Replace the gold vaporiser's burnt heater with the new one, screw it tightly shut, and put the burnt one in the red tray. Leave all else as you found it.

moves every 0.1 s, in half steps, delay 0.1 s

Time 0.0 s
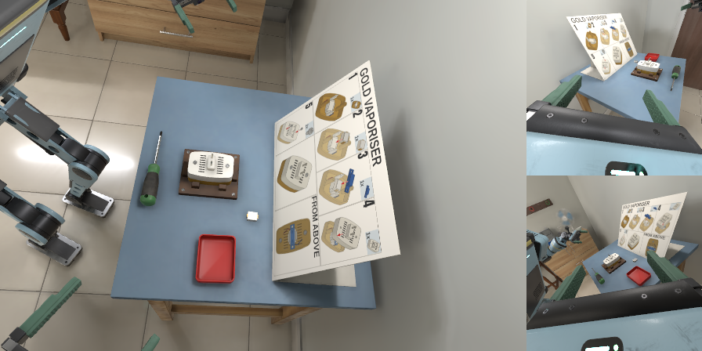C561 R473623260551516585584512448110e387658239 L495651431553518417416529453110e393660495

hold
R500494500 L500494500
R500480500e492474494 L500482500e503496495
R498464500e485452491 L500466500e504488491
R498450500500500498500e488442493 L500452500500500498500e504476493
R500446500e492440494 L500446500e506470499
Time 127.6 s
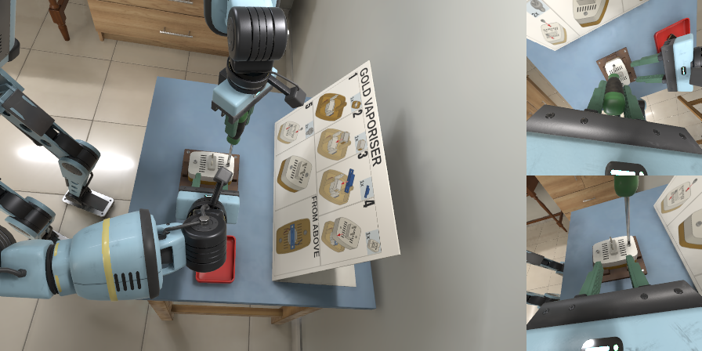C561 R501668332502558582600500497041e424628274 L511638344500600500438500421029e487593417

L499490502500408500500
L501500504500388500500e500496502
L503500503500384502500
L501500504500382502500
L499502504502382501500e500498502
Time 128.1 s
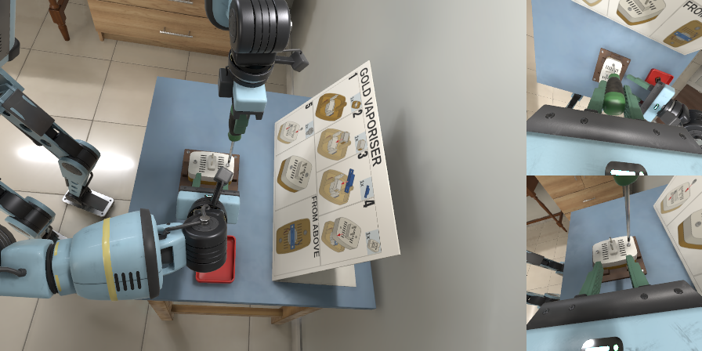C561 R501668332502558582600500497041e424628274 L511636345500600500521500402029e487592417

L499500502502382500500
L497498503500384500500
L497498503500382500500
L496500501500382502500e500496500
L496500499500384502500
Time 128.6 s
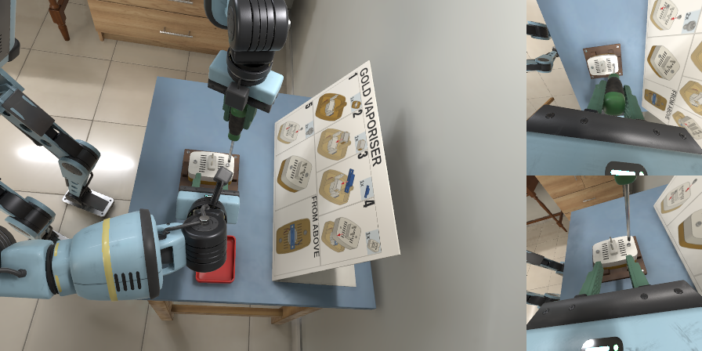C561 R501668332502558582600500497041e424628274 L511636346500600500597500474029e487593418

L498500499500384500500
L498502500502384500500e500500500
L498500499500382502500
L497498497500382502500
L497498497500382500500e500496498
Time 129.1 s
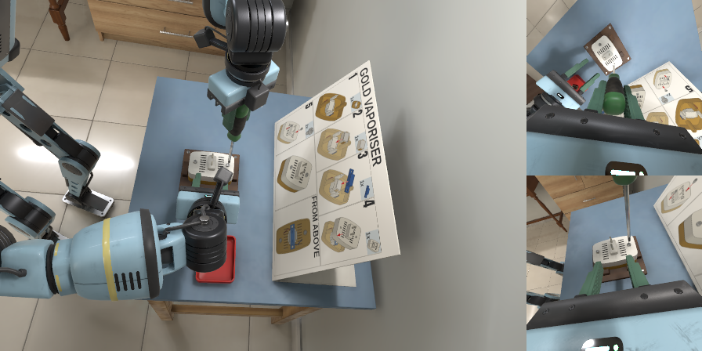C561 R501668332502558582600500497041e424628274 L510636345500600500568500573029e487592418

L497500497500382500500
L500500498500382500500
L500502498500382502500e500498500
L501498498500382500500
L501498498500384500500
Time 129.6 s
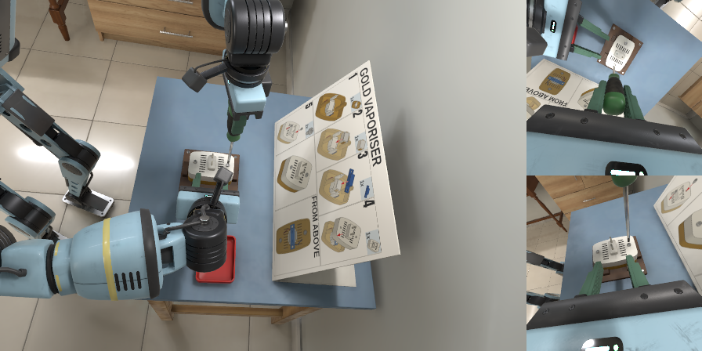C561 R501668332502558582600500497041e424628274 L509636344500600500466500594029e487592417

L501500498500392500500
L501506498500430502500
L500510500500474500500
L500518500
L500522500500508500500e500504500
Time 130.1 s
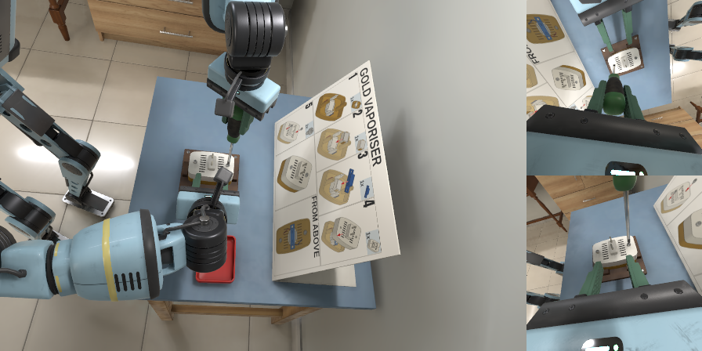C561 R501668332502558582600500497041e424628274 L510637344500600500417500556029e487593417

L500516500500548500500e500500500
L498510500498592500500e501502504
L499510502498614500500e501506506
L499510502498620500500e501504504
L500510502498618500500e500504508
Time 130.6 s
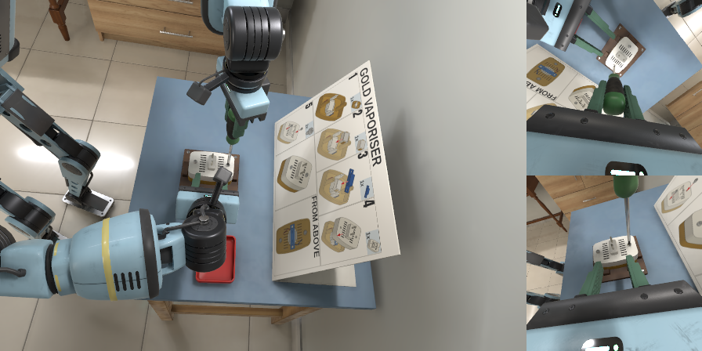C561 R500668332502558582600500497041e424628274 L509639345500600500469500595029e487593417

L500510502498620500500e501504504
L503510503498620500500e501506504
L502510501498620500500e500506506
L502510501498620500500e500506502
L502510501498620499500e501504504
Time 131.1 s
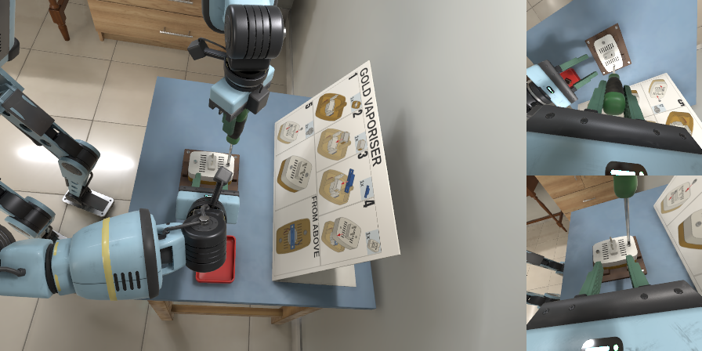C561 R501668332502558582600500497041e424628274 L510639346500600500570500572029e487593418

L504510501498620500500e500504502
L504510499500618500500e500504500
L503510497500618498500e500504500
L503510497498620499500e500504502
L503510497498620500500e500504500
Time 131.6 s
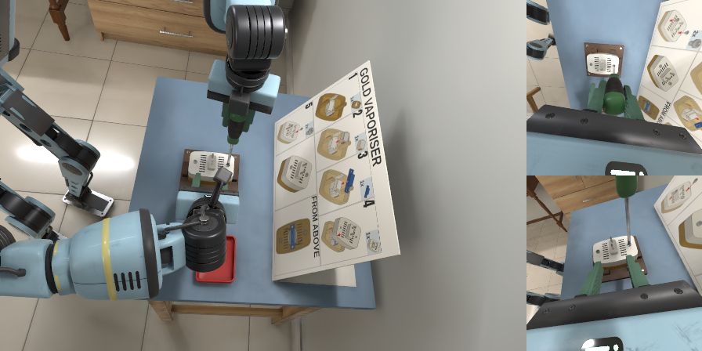C561 R500668332502558582600500497041e424628274 L510639346500600500596500471029e487593418

L503510497498620500500e500506500
L501510496498620500500e500506498
L501510496498620499500e500504500
L501510496498618499500e500504500
L501510496498620500500e500506500
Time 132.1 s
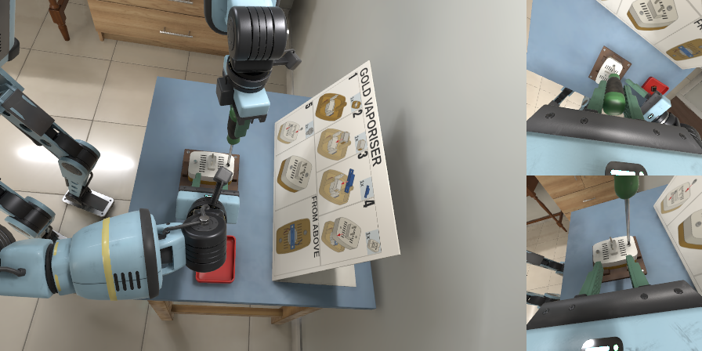C561 R501668332502558582600500497041e424628274 L511639345500600500518500402029e487593417

L501510496498620500500e500506500
L499510496498612500500e500504500
L500510498500570500500
L500510498500528500500
hold
